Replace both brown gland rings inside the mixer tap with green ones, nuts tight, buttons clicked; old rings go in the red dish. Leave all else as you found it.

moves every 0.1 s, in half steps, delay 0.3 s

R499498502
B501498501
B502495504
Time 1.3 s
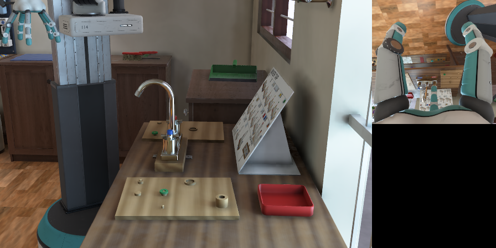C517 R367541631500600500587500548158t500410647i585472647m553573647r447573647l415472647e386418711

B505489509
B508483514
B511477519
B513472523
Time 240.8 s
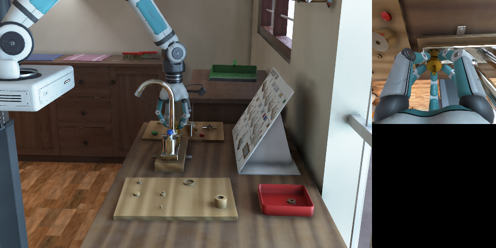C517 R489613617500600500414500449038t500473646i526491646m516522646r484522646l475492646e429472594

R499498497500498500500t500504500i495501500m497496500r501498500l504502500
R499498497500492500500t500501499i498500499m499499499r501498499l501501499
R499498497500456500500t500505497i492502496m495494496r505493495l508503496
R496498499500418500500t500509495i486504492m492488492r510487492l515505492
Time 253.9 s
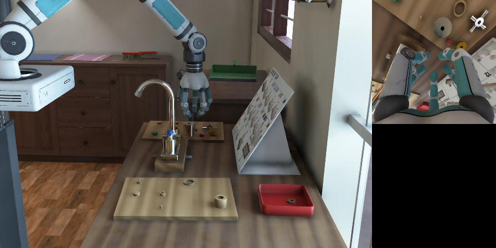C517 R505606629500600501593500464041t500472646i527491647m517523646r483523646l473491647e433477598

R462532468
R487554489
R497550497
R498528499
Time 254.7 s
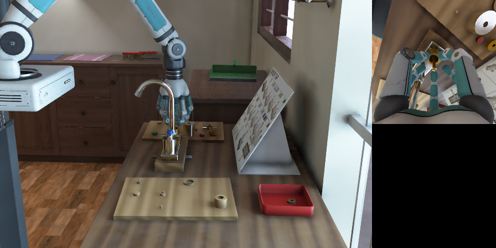C517 R490610616500600500593500464041t500472646i527491647m517523646r483523646l473491647e427470593

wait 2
Rt500503500i496501500m498498500r501498500l504501500
Rt500505500i495502500m497497500r502496500l505502500
Ri495502500l505502500
Rt500505500i495502499m498497500r503496500l505502499
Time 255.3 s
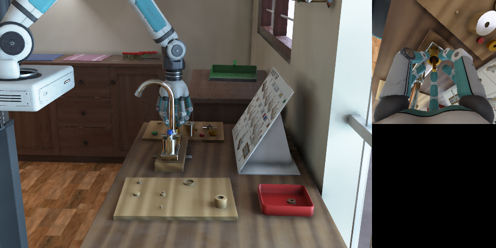C517 R489611617500600500593500464041t500472646i527491647m517523646r483523646l473491647e427470593

Rt500505500i495502499m498496500r503496500l505502499
Ri495502500m498496500l505501500
Rt500505500i496501500m497496500r503496500l504501500
Rt500505500i496501500m497496500r503496500l504501500
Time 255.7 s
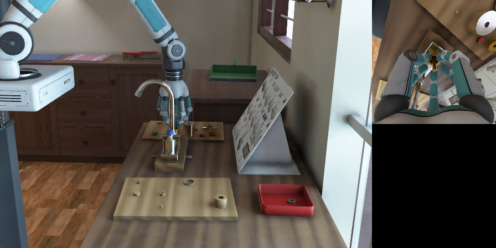C517 R489611617500600500593500464031t500478646i521493647m514520646r486519646l479493647e427470593

Rt500505500i495501500r503496500l505502500
Rt500505500i495501500m497496500r503496500
Rt500505500i495501500m497496500r503496500l505501500
Rt500505500i495502500m497496500r503496500l505501500
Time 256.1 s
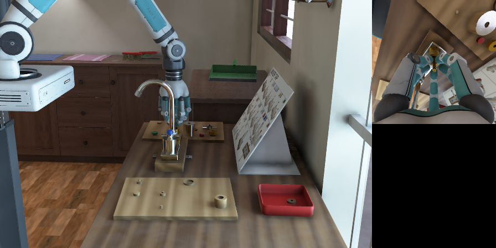C517 R489611617500600500593500464020t500484647i516495647m511515647r489515647l484495646e427470593

Rt500505500i495502500m497496500r503496500l505501500
Rt500505500i494502500m497496500r503496500l505502500
Rt500506499i493502501m497495499r504495499l507502500
Rt500506499i493502501m496495499r505494500l508502501
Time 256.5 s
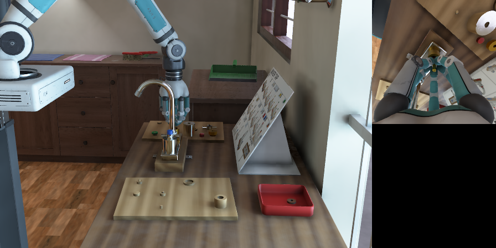C517 R489611617500600500593500464010t500489647i512496647m508511647r492511647l488496647e427470593

R499498497t500503498i495502496m498497498r503496497l507502499
Rt500506496i489503492m495493495r505493494l509503493
Rt500508495i488504490m494492494r506492492l511503490
Rr506492494
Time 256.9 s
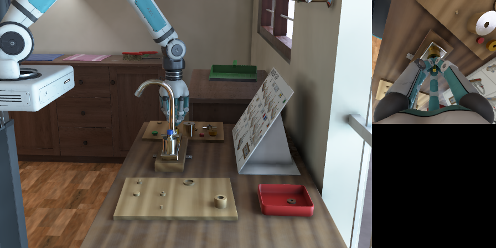C517 R489611617500600500593500464005t500491648i510497651m507509648r494509649l490497651e427470593

R498490499t500507496m495493495
R498476499
R498452499
R498426499
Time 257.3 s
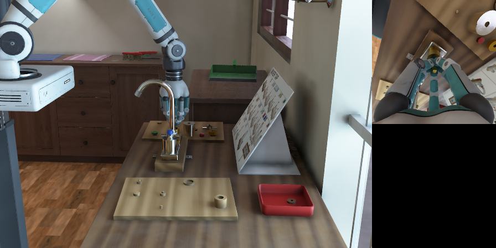C517 R489611616500600500593500464004t500492647i509497648m506509647r494509647l491498648e427470593

R504428520
R516460558
R527494588
R530512597
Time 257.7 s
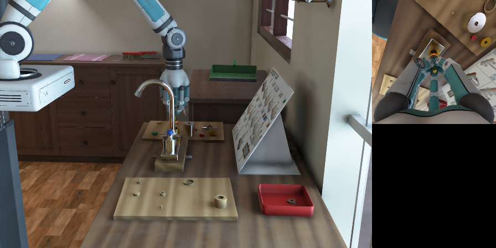C517 R490599617500600500593500464004t500492647i509497648m506509647r494509647l491498647e422466592

R529518595500502500500
R528522592
R528526592
R527528594
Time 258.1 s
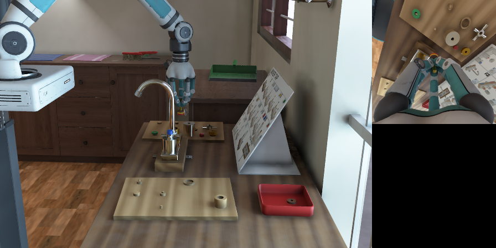C517 R496599636500600500593500464004t500492647i509497648m506509647r494509647l491498647e424470599

R529530595
R528532592
R526534589
R527538588
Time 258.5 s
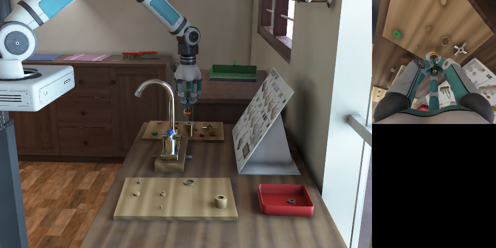C517 R502605656499600499593500463004t500492647i509497648m506509647r494509647l491498647e431481610

R524542578
R517548561
R510544537
R504532514t500506497m495494496l510502495
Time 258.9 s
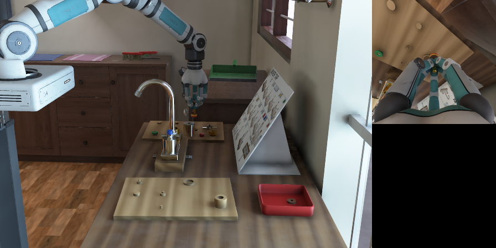C517 R509613675499600499593500463004t500492647i509497648m506509647r494509647l491498647e437499621

R499516502
R497504497
hold
hold
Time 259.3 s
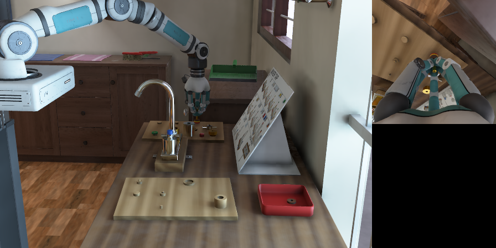C517 R511622683500600500593500463004t500492647i509497648m506509647r494509647l490498648e439513626

hold
hold
Rt500503499i494502497m497497498r503496498l505501497
Rt500499500i499500500m500499500r500499500l500501500
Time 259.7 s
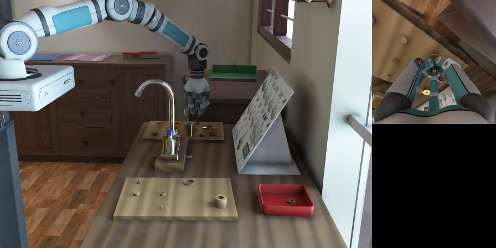C517 R511622682500600500593500463004t500492647i509497648m506509647r494509647l491498648e439513626

Ri501500500m500501500r500501500l499500500
R498498499500498500500m501501500r500501500
Rt500499499i501500499r500501499l499500499
R497500497i501500499m501501499r499501499
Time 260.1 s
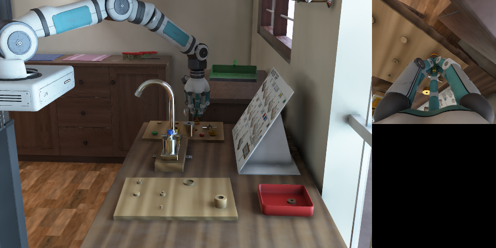C517 R511622682500600500593500463006t500490648i510497649m507509647r493509648l490498648e439513626

R497510497t500495499i505498499m503504499r497504499l496498499
R499524497500502500500t500492500i509497499m504506500r495506500l493497500
R499534497t500490500i510497499m506508500r494508500l491496499
R499534497t500489500i510497500m507509500r494509500l490496500
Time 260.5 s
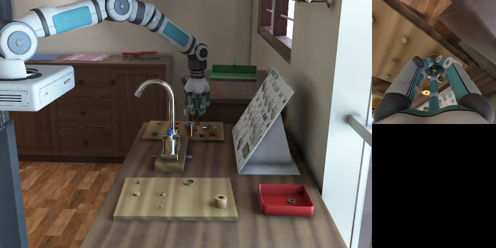C517 R511623682500600500593500464009t500489647i511497648m508510647r492511647l488498648e439513626

R499526497t500489500i510497500m507510500r493509500l489496500
R499518497m505507500r495506500l492497500
Ri505498500m502503500r498503500
Rt500497500l496498500
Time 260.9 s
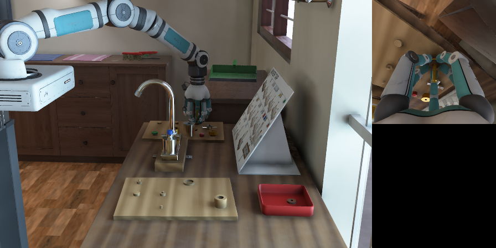C517 R511630682499600500593500463030t500478647i521493647m514519646r486519647l479494647e440518627

Rt500497501i503499501r499502501
Rt500497501i503499501m501501501l497499501
Ri504499501l497499501
Rt500497501r499503501
Rm501502501
Ri503499501
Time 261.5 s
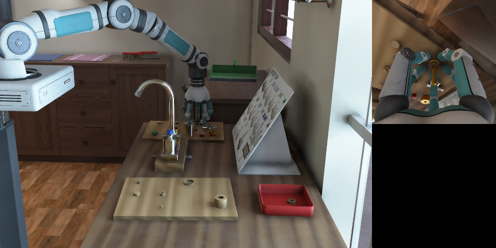C517 R511631682500600500593500463040t500472646i526491646m517523646r484522646l473491646e441520627

Rt500500501i500500501m500500501r500500501l500500501
R497498497t500504500i496501500m498497500r502497500l504501500
R497492497m497497500
R496492499t500506500i495502500m497496500r503496500l505502500
R496492499t500505500i495502500m497496500r503496500l504502500
R496494499500498500500t500505500i496502500m497496500r503496500l504502500
Rt500505500i495502500m497496500r503496500l505502500
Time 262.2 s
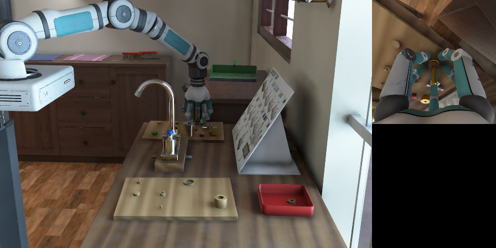C517 R511631682500600500593500463036t500474647i525492647m515521647r485521646l475492647e441519627

Rt500505500i495501500m497496500r503496500l505501500
R499498497t500505500i495501500m497496500r503496500l505501500
Rt500505500i495501500m497496500r503496500l505501500
R499492497501498498500t500500499i499500500m500499500r500499500l505502500
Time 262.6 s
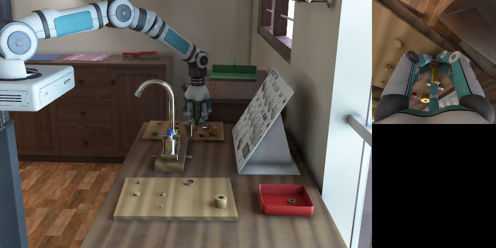C517 R511630682499600500593500464025t500480647i520494647m512517647r488517647l479494647e440519627

R496468499499492497500t500504498i495502497m497496497r503496497l504501497
R496436499498486499500t500507496i490503494m494492494r506492494l509503494
R497408497496480499500m493491494r507491494
R501396490494474498500m494492495r506492495
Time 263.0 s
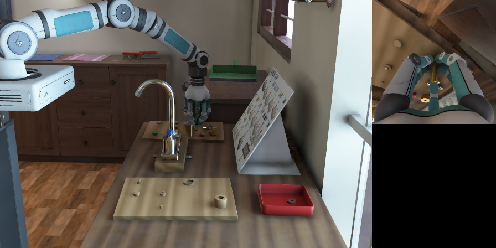C517 R511630682500600500593500464020t500483648i518494648m511515648r489515648l483494648e440518627

R511416457492472497500
R524444419494472498500l508502496
R531464397494472500500r506493495
R533470393494472498500
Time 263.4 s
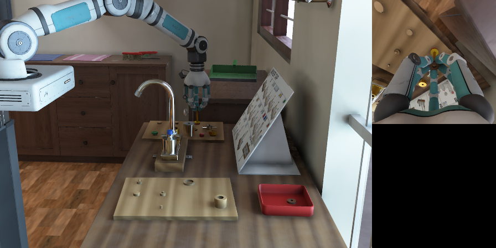C517 R511613682502600497598498478018t500484647i517495647m510514646r490513646l484495646e438507625

R531476392492470497500
R531476392492470497500
R533478393492472497500
R533480393494472498500
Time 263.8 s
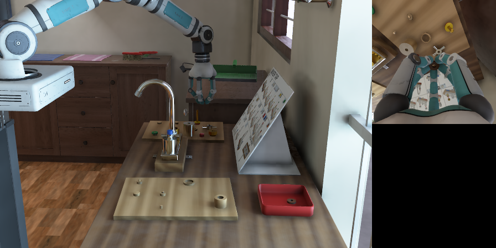C517 R518604662504600494600496499018t500484647i517495647m510514646r490513646l484495646e438496616

R531482392494472498500
R531482392492472497500r507494496l509501496
R533482393492472497500
R531486392492472497500
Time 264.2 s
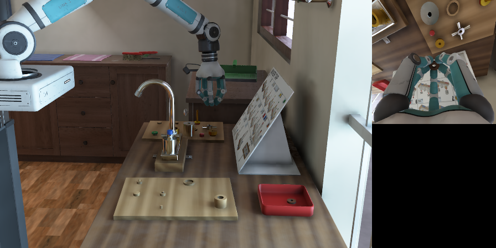C517 R525600639507599490598495521018t500484647i517495647m510514646r490513646l484495646e439489606

R531486392492472497500
R531488392494472498500
R533490391494472498500
R533490391492472497500
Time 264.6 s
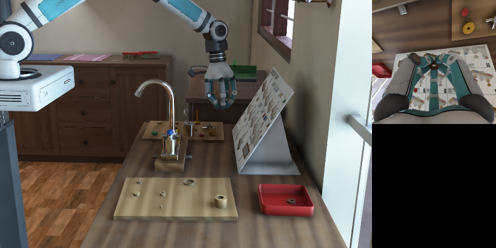C517 R532596616511599488591495542018t500484647i517495647m510514646r490514646l484495646e440485596

R533490393492470497500
R531492392495470496500
R531496392495472496500
R531498390492472497500
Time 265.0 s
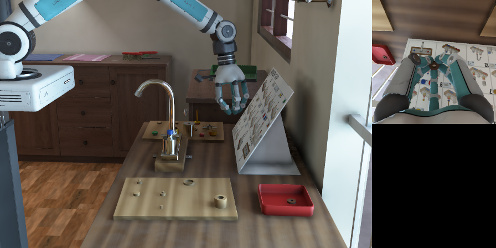C517 R539595593515598486580496560018t500484647i517495647m510514646r490514646l484495646e442483586

R531500390492472497500
R531502392492472497500
R533504393493472496500
R533508393494472498500
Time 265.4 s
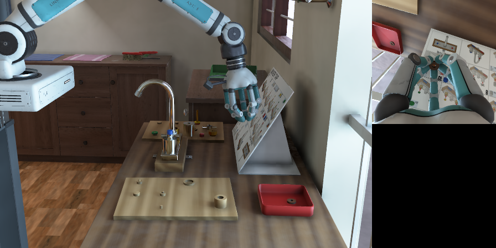C517 R547594570520597486565498576018t500484647i517495647m510514646r490514646l484495646e444485576

R531512392494470498500
R531518392493470496500
R530526394493472496500
R529536398494472498500
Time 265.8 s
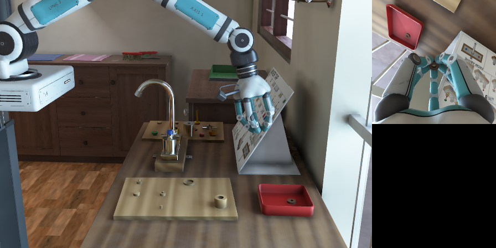C517 R554595547524596486548501588018t500484647i517495647m510514646r490514646l484495646e447490565

R526550405494472498500
R524562419493472496500
R514566446493474496500
R507560473495480496500
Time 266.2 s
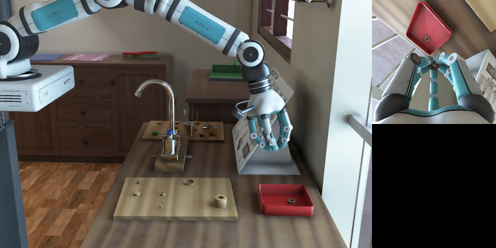C517 R561601525528595488528504596018t500484647i517495647m510514646r490514646l484495646e451502554

R501534492496488499500
R498510499498496499500
hold
hold
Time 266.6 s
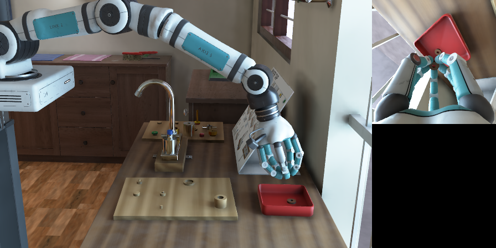C517 R565615512532594490510508599018t500484647i517494647m510514646r490514646l484495646e454517547

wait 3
R497498501
R497498503t500507496i490503495m494493496
hold
hold
